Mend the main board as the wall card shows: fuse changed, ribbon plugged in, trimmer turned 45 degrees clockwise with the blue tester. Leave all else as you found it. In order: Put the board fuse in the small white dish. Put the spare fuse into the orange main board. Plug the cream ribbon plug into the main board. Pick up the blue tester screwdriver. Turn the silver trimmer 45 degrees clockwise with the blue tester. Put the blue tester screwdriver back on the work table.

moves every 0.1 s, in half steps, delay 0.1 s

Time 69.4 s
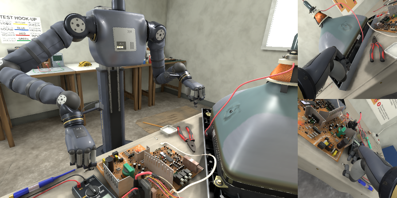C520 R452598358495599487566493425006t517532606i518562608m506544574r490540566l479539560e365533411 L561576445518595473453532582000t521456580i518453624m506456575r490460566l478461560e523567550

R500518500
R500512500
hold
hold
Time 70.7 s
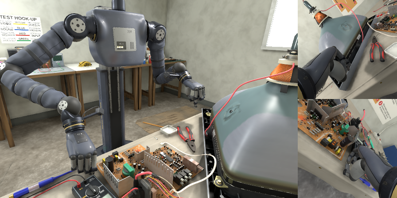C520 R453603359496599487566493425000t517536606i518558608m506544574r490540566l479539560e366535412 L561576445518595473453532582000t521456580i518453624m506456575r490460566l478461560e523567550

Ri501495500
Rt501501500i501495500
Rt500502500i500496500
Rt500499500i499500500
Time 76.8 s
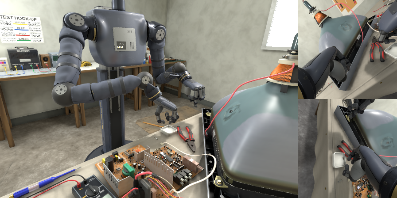C520 R522590415500598480599502510006t517532606i518562608m506543573r490540564l478539559e421552405 L561576445518595473453532582000t521456580i518453624m506456575r490460566l478461560e523567550

R479500481504466502500r500500501
R477500482504466502500
R477500482503466503500
R479500481503466503500
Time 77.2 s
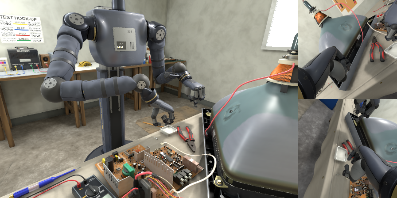C520 R518590412503598482594503535007t517532606i518563608m506544574r490540566l478539560e416545398 L561576445518595473453532582000t521456580i518453624m506456575r490460566l478461560e523567550

R480500483503468503500
R482502484503470503500
R484500487504474502500
R488500489503480500500
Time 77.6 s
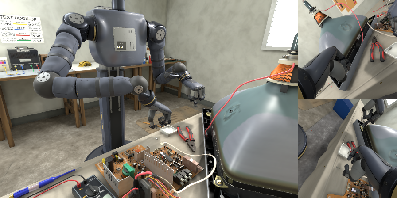C520 R513590408505599485582504556007t517532606i518563608m506544574r490540566l478539560e414540394 L561576445518595473453532582000t521456580i518453624m506456575r490460566l478461560e523567550

R494500492501486502500
R495500497
hold
R500500500
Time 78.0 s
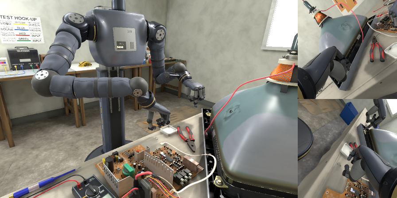C520 R512590407506599487576504565007t517532606i518563608m506544574r490540566l478539560e414539393 L561576445518595473453532582000t521456580i518453624m506456575r490460566l478461560e523567550

hold
R500504500
R497520500500498500500
R496534498500496500500
R497536500500496500500
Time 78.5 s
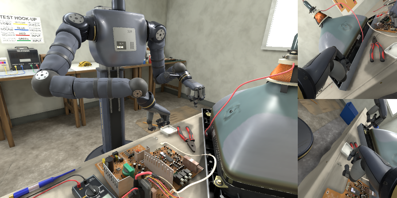C520 R511592406506599487575504566007t517532606i518563608m506544574r490540566l478539560e414539393 L561576445518595473453532582000t521456580i518453624m506456575r490460566l478461560e523567550

R500530500
R501526502
R503522503
R505514506
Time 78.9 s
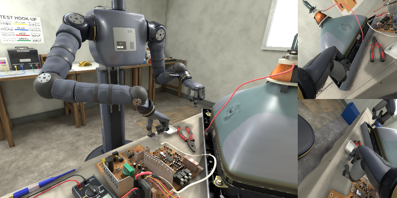C520 R511599406506599487574504567007t517532606i518563608m506544574r490540566l478539560e414542395 L561576445518595473453532582000t521456580i518453624m506456575r490460566l478461560e523567550

R508506506
R507502505
hold
R496500498
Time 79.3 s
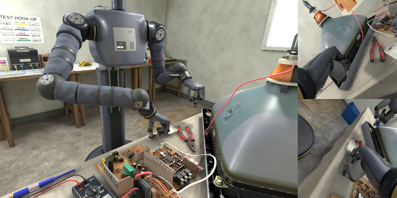C520 R512601408506599487574504567007t517532606i518563608m506544574r490540566l478539560e415543396 L561576445518595473453532582000t521456580i518453624m506456575r490460566l478461560e523567550

R493502495
R495502494
R497500497
hold
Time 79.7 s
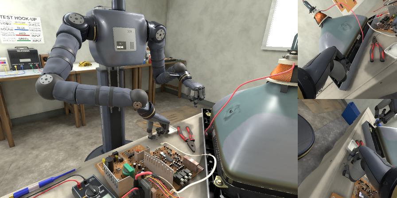C520 R512601407506599487574504567007t517532606i518563608m506544574r490540566l478539560e415543396 L561576445518595473453532582000t521456580i518453624m506456575r490460566l478461560e523567550

hold
R500506500
R500512500
R500510500
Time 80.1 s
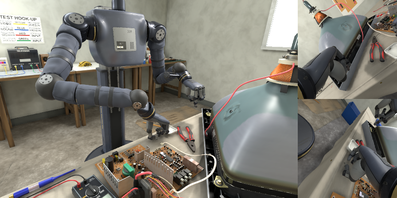C520 R511602407506599487574504567007t517532606i518563608m506544574r490540566l478539560e415543396 L561576445518595473453532582000t521456580i518453624m506456575r490460566l478461560e523567550

hold
hold
Rt500505501i500496501
hold
